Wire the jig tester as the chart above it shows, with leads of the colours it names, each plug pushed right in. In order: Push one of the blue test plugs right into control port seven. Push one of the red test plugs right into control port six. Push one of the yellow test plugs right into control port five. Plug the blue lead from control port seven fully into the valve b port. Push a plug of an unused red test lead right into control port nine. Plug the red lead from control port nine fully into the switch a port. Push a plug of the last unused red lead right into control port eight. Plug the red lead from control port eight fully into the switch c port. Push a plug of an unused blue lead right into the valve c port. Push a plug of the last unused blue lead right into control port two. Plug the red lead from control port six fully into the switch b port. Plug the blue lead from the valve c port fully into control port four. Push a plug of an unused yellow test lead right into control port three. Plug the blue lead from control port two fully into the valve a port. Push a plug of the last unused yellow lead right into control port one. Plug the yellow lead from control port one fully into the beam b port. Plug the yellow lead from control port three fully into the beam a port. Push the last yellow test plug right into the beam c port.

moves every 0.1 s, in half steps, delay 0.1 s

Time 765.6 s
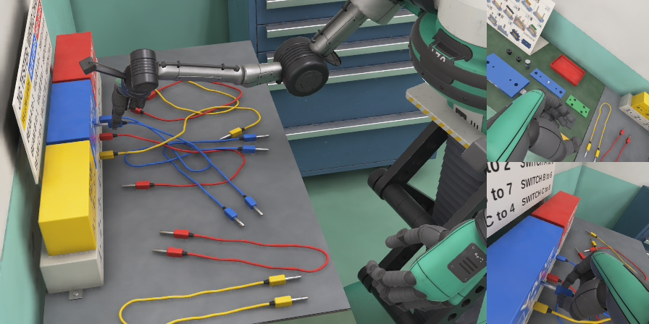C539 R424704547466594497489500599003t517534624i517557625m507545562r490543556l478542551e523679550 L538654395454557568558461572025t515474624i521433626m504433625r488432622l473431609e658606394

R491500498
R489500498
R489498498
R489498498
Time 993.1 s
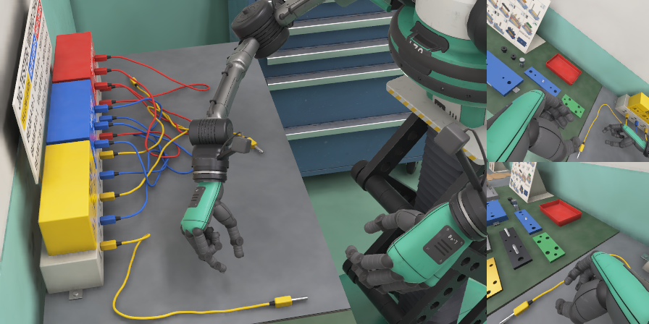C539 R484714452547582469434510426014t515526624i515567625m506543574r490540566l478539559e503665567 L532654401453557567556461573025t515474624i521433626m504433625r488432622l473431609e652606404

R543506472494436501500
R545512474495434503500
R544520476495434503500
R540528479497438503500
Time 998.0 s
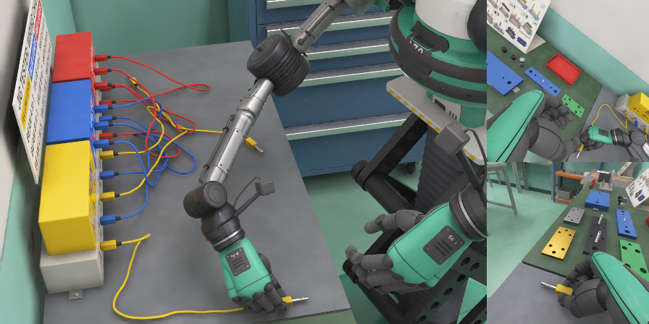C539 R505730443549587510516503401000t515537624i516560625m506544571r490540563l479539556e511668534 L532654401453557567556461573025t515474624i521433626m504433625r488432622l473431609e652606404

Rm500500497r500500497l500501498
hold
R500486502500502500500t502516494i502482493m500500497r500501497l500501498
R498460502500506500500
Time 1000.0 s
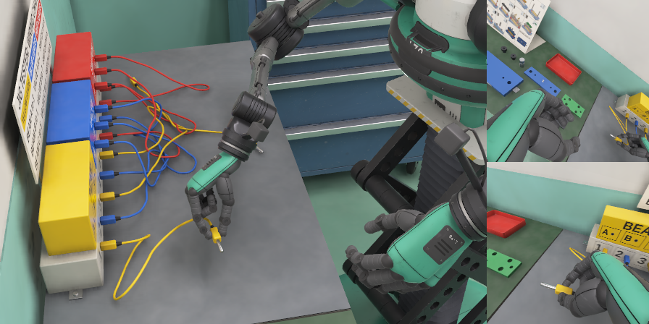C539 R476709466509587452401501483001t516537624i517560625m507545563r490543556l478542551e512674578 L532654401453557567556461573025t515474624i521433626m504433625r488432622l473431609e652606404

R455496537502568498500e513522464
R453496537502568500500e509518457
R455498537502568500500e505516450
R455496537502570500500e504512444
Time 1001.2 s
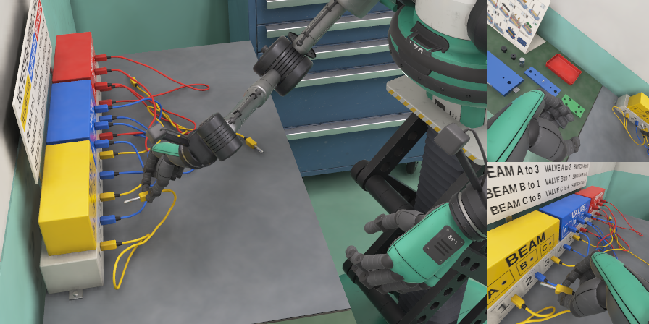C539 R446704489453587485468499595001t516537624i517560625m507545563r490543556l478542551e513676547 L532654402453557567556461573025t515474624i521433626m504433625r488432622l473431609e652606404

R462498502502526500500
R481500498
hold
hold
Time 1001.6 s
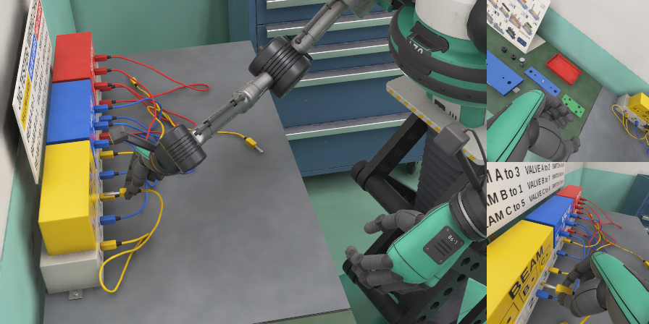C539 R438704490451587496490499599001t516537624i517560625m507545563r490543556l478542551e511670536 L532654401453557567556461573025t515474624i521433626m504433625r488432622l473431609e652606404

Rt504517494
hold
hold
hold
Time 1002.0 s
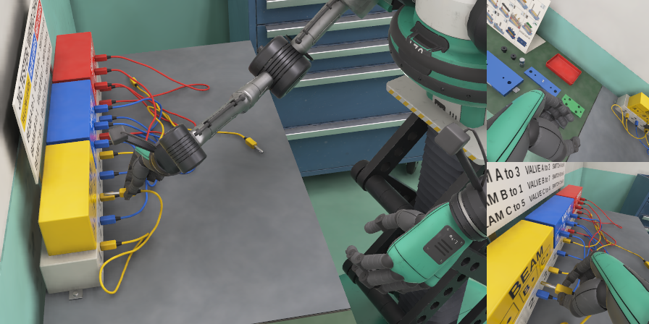C539 R438704490451587496489499599001t517536625i517560625m507545563r490543556l478542551e511670536 L533654401453557567556461573025t515474624i521433626m504433625r488432622l473431609e652606404

hold
R500498502
hold
Rt501517494
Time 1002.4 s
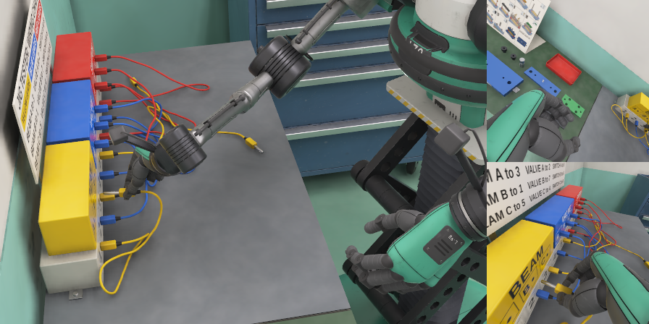C539 R438704490451587496489499599001t518536625i517560625m507545563r490543556l478542551e511670536 L532654401453557567556461573025t515474624i521433626m504433625r488432622l473431609e652606404

R500500500
hold
hold
hold
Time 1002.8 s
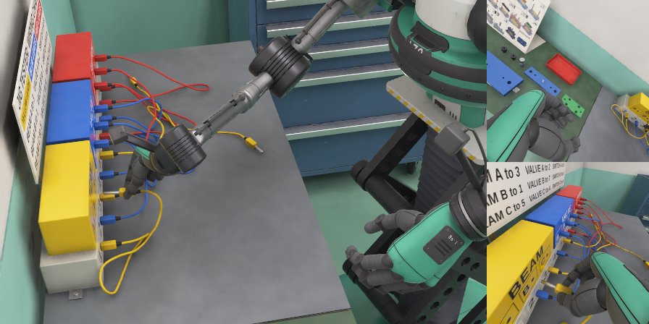C539 R438704490451587496489499599001t517537625i517560625m507545563r490543556l478542551e511670537 L532654401453557567556461573025t515474624i521433626m504433625r488432622l473431609e652606404

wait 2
R496500501500496498500
R492500502499494496500
R488500503499492494500
R488498503501492494500
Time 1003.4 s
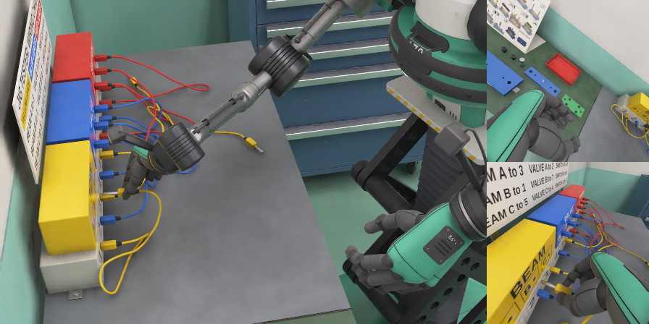C539 R437704490453588494487499599001t517537625i517560625m507545563r490543556l478542551e511670537 L533654401453557567556461573025t515474624i521433626m504433625r488432622l473431609e652606404

R488498503501492496500
R490498502501494496500
R490500502500496498500
R490500500
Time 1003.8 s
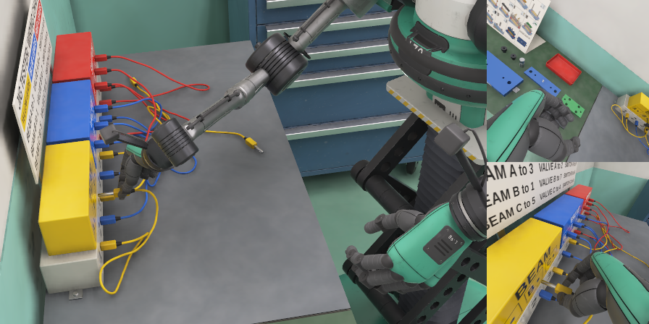C539 R435704491457590492481499598001t517537625i517560625m507545563r490543556l478542551e510669538 L532654401453557567556461573025t515474624i521433626m504433625r488432622l473431609e652606404

R492500500t500516494i502482493
R493498497
R493500497
R491500498
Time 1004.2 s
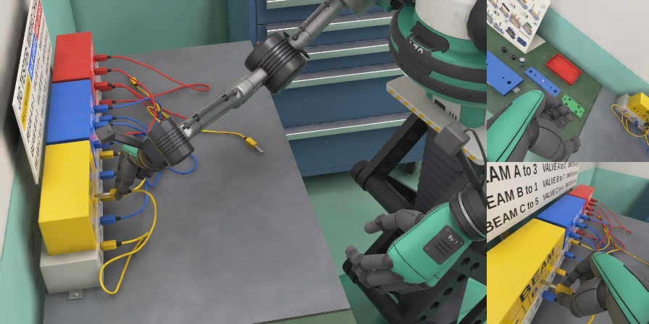C539 R433704491457590492481500598001t516536624i516560625m507545563r490543556l478542551e509668537 L532654401453557567556461573025t515474624i521433626m504433625r488432622l473431609e652606404

R490500500
R490498500
R489498498
R489498498
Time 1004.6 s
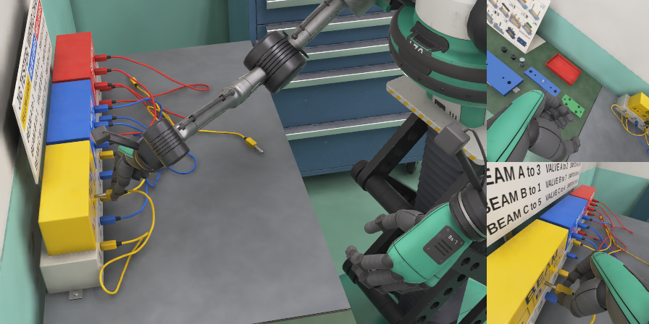C539 R431704490457590492481500598001t516536624i516560625m507545563r490543556l478542551e509667536 L532654401453557567556461573025t515474624i521433626m504433625r488432622l473431609e652606404

R489500498
R487500499
hold
hold
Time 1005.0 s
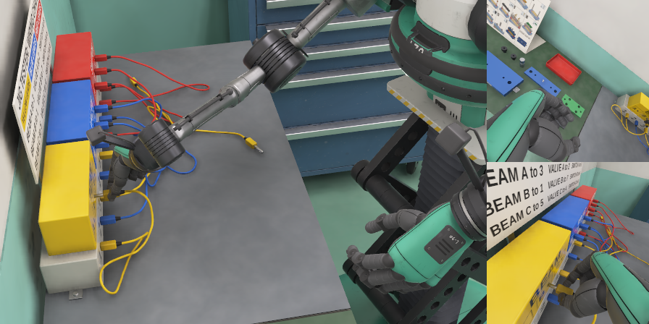C539 R429704490457590492481500598001t515536624i516560625m507545563r490543556l478542551e509666535 L533654402453557567556461573025t515474624i521433626m504433625r488432622l473431609e652606404

hold
hold
Ri503483494
Rt501508498i502492498
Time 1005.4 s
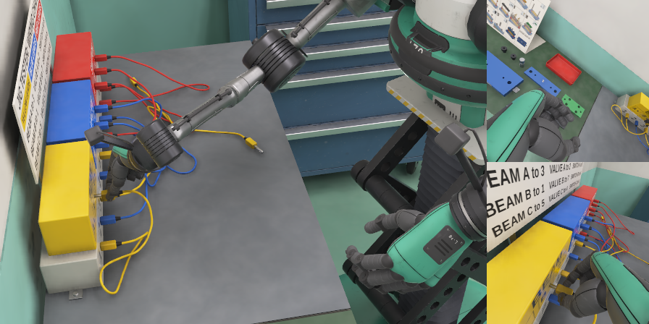C539 R429704490457590492481500598001t516536624i516560625m507545563r490543556l478542551e508665534 L533654401453557567556461573025t515474624i521433626m504433625r488432622l473431609e652606404

Rt499500500i500501500
Rt500499500
Rt500498500i499501500
Rt500498500i499501500
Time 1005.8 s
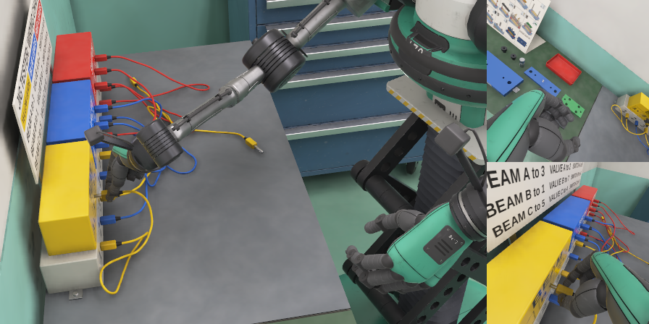C539 R429704490457590492481500598004t515534625i515562626m507545563r490543556l478542551e508665534 L532654401453557567556461573025t515474624i521433626m504433625r488432622l473431609e652606404

Rt501497500i500503500
Rt501497500
Rt500496500m500499503r500498502l500499502
Ri500500499m500500504r500499504
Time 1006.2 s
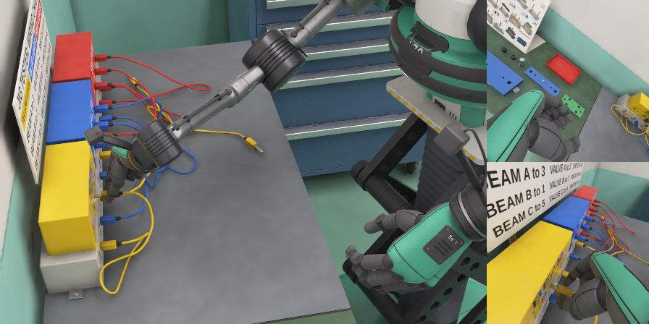C539 R429704490457590492481500598008t516532625i515564626m507545563r490543556l478542551e508665534 L532654401453557567556461573025t515474624i521433626m504433625r488432622l473431609e652606404

Rm500497506r500498507l501498505
R502500500i500499500m500500507l501497504
Rm500500505r500500504l501498505
R509500502499500504500m500501504r500500502l500499504
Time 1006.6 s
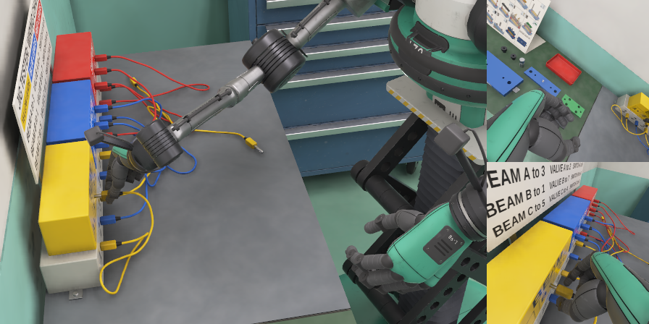C539 R429704490457590492481500598009t515529625i515564625m507543571r490541563l479539557e508665534 L532654401453557567556461573025t515474624i521433626m504433625r488432622l473431609e652606404

R519502504498502511500r500500502l500500502
R526504508498504517500m499500502l500500502
R528502508498504519500m499500502r500500501
R522502505499502515500r500499501
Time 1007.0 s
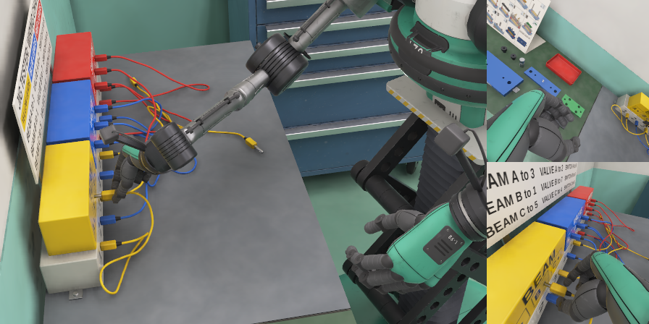C539 R432705491449586492483499599009t515529625i516564626m506543573r490541565l478539559e510669538 L532654401453557567556461573025t515474624i521433626m504433625r488432622l473431609e652606404

Rm500500501
Rr500499501
Rt500502500i500499500
Rt500506500i500495500
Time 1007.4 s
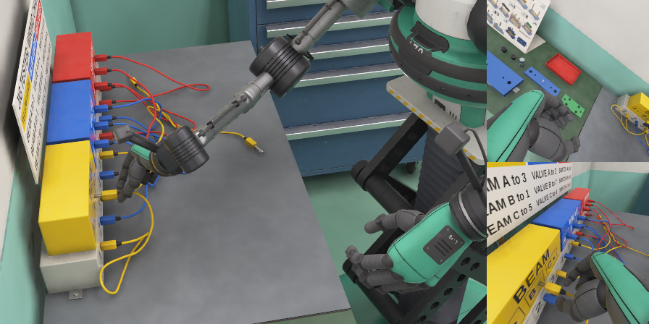C539 R434705491445583492483499599009t515529625i516564626m506543574r490540566l478539560e512672540 L532654401453557567556461573025t515474624i521433626m504433625r488432622l473431609e652606404

hold
Rt499506500i500494500
Rt500506500i501494500
Rt500505500i501494500
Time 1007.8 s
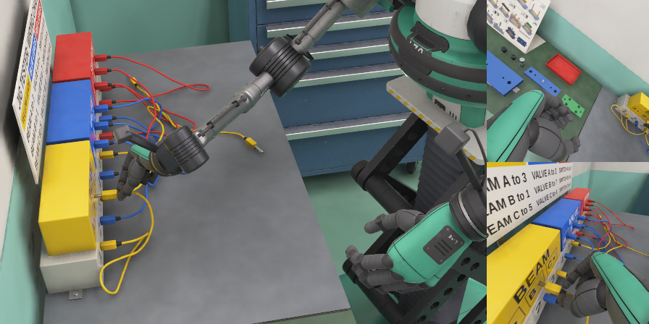C539 R434705491445583492483499599000t515536625i516559626m506543574r490540566l478539560e512672540 L533654401453557567556461573025t515474624i521433626m504433625r488432622l473431609e652606404

hold
R500500502t501505498i501494498l501500499
Rt501511496i502489496m500500497r500500498l501500498
Rt501514495i502486495r500500497l501500497
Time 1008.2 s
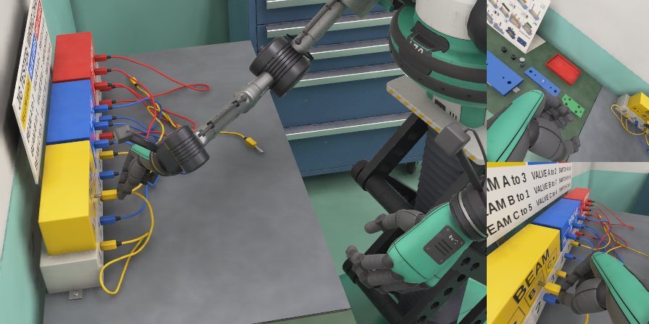C539 R434705491445583492483499599000t515538625i516556626m506543574r490540566l479539559e512672540 L533654401453557567556461573025t515474624i521433626m504433625r488432622l473431609e652606404

Rt500510497i501490497m500500497
R498498498t500509498i501491498m500500497r500500497l501500497
R496500499m500500497r500500497
R491500498m500500497l500500498
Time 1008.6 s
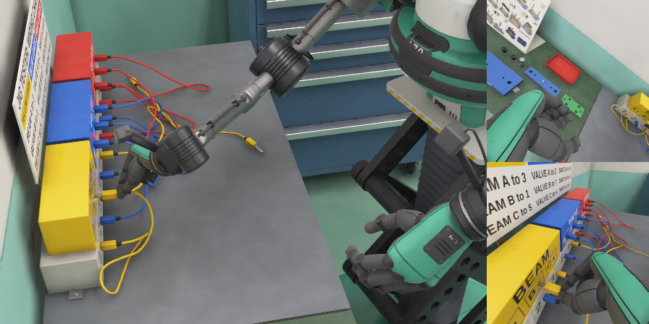C539 R434705491445583492483499599000t515539625i516555626m506543570r490540562l479539556e512672540 L533654401453557567556461573025t515474624i521433626m504433625r488432622l473431609e652606404

R487500499t501510497i502490497m500500497r500501497l500501498
R485500497
R481502498m500501498l500501499
R479502497m500501500r500501500
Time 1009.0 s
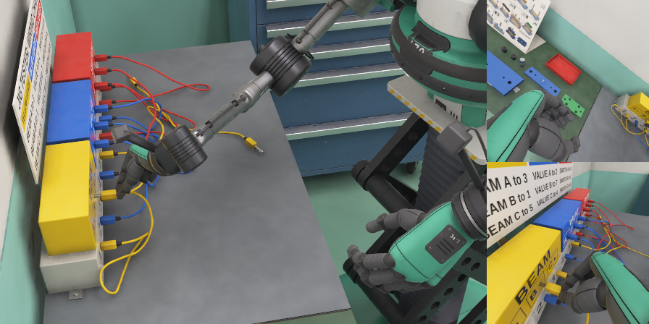C539 R434704491445583492483498599000t514539625i516555626m506543567r490541559l479540554e511671539 L533654402452557567556461573025t515474624i521433626m504433625r488432622l473431609e652606404

R477500497t502510497
R475500497m500500501l500500501
R474502495r499500501
R479502497m500500501
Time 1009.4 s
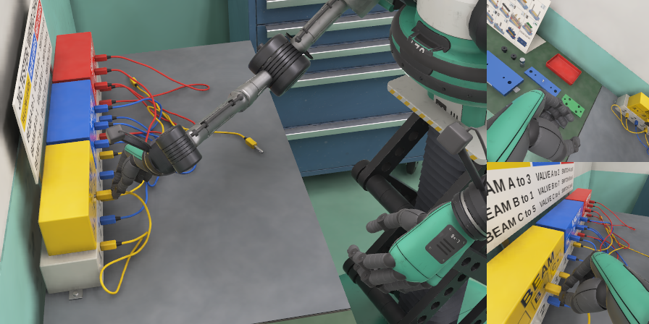C539 R431704491446584492484498599000t514539625i516555626m506544567r490541559l479540554e511670538 L533654402452557567556461573025t515474624i521433626m504433625r488432622l473431609e652606404

R481500498
R479500498
hold
R481502498
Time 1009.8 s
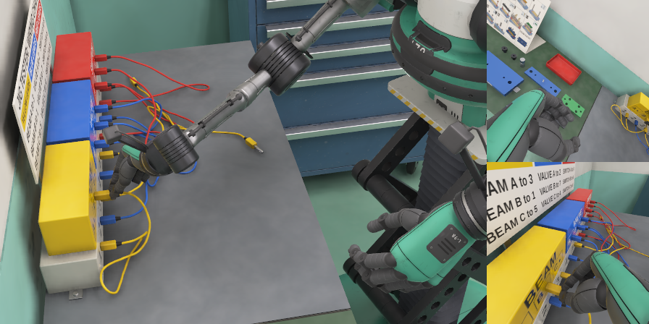C539 R431704491446584492484498599000t514539625i516555626m506544568r490541560l478540555e510669537 L533654402452557567556461573025t515474624i521433626m504433625r488432622l473431609e652606404

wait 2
R494500499e495496505
R502500500500500500500t502504498i501495498m500499502r500500502l501500501e496500509
R504500501t501494500i499507500m500499505r501499503l501499504
R506496501t500488500i498514500m500500506r501498504
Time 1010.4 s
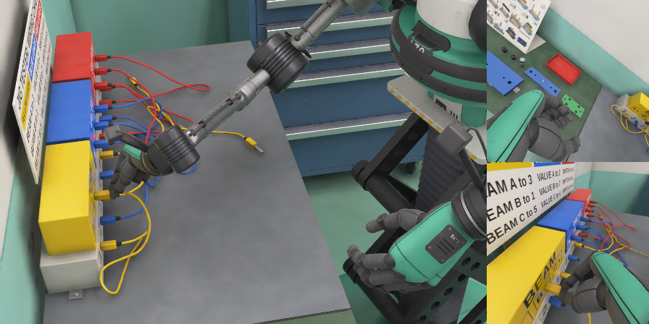C539 R431704491446584492484499599000t515539625i516555626m506544568r490541560l478540555e510669538 L533654401452557567556461573025t515474624i521433626m504433625r488432622l473431609e652606404

R517478511t500487500i499512499m500500505l500499504
R528460525500502500500t500491500m500500502r500500502l500500502
R523460558500508500500i500502499
R514472589500514500500e511530559
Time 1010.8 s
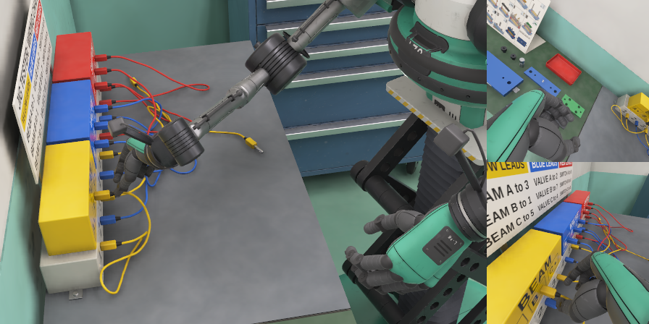C539 R434700493446584492484499599013t515527625i515566625m506544574r491539565l479539559e510671542 L532654401453557567556461573025t515474624i521433626m504433625r488432622l473431609e652606404

R502488612500518500500r500501501e531544555
R495496618500518500500e539546547
R493500618500518502500t500501500e537538545
R493500616500518502500e527528549
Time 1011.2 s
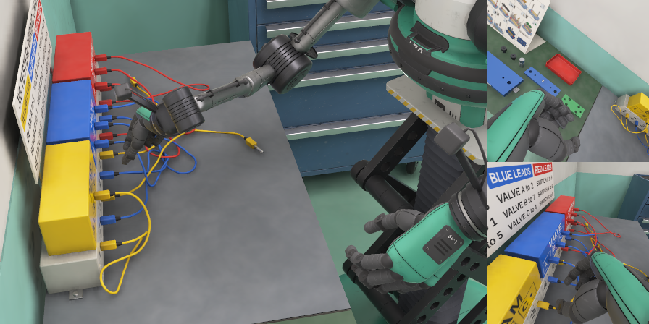C539 R436696512446584497494500600014t515526625i515567625m506544574r491540566l479539560e514678553 L532654402453557567556461573025t515474624i521433626m504433625r488432622l473431609e652606404

R495500616500518502500e520520555
R493500616502518500500
R493500616500518500500
R493500614500518500500
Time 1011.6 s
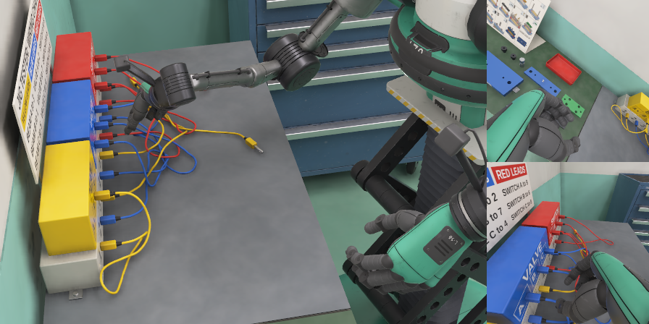C539 R434696536445583503505500600013t515527625i515567625m506544574r491540566l479539560e519683564 L533654401453557567556461573025t515474624i521433626m504433625r488432622l473431609e652606404

R494500614500518502500
R494500612500516500500e513496557
R494500612500516500500e511492557
R494498614500518500500
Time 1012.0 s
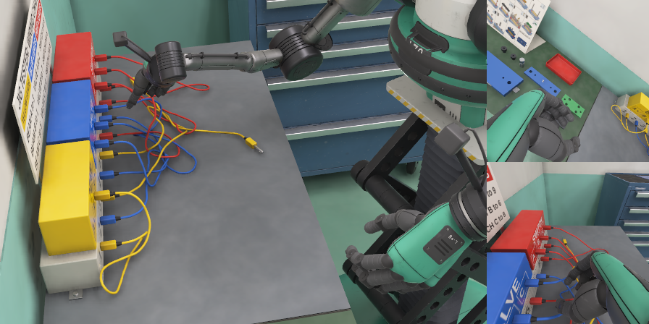C539 R433696559445583509517501599013t515527625i515567625m506544574r491540566l479539560e522683575 L533654401453557567556461573025t515474624i521433626m504433625r488432622l473431609e652606404

R494500614500518500500
R494500612500516500500
R494500612502516502500
R494498612502516502500e508484543
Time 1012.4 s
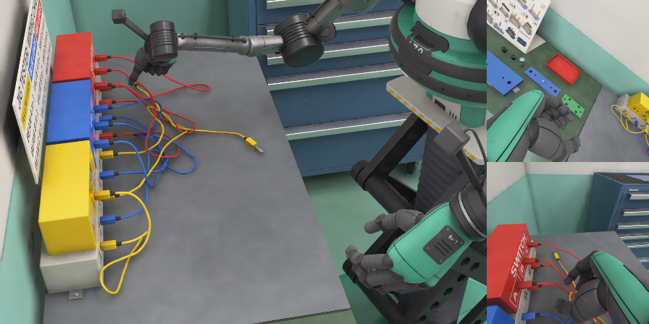C539 R432696585447583515529502596013t515527625i515567625m506543574r491540566l479539560e525681587 L532654401453557567556461573025t515474624i521433626m504433625r488432622l473431609e652606404

R494500612500516500500e505482540
R494498614500518500500e502482536
R494500614500518500500e501482531
R494500612500516500500
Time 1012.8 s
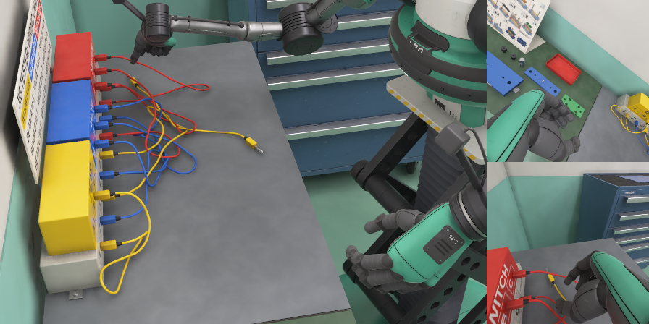C539 R431696605448583520539502592013t515527625i515567625m506544574r491540566l479539560e526678593 L533654402453557567556461573025t515474624i521433626m504433625r488432622l473431609e652606403

R494502612500516500500
R492506610500516502500
R488522601500516502500
R486538585500514500500
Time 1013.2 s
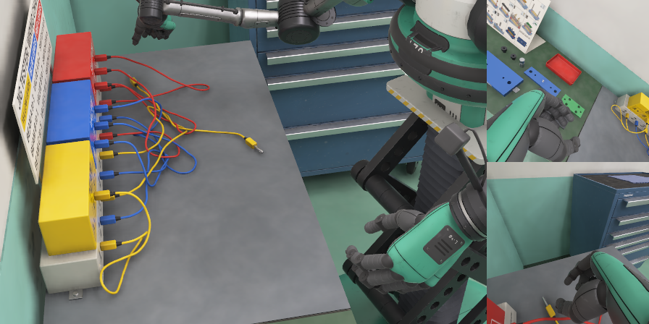C539 R429697628450583526549503587013t515527625i515567625m506544574r491540566l479539560e524674598 L533654401453557567556461573025t515474624i521433626m504433625r488432622l473431609e652606403

R485548554500510500500
R487546525
R493530506
hold
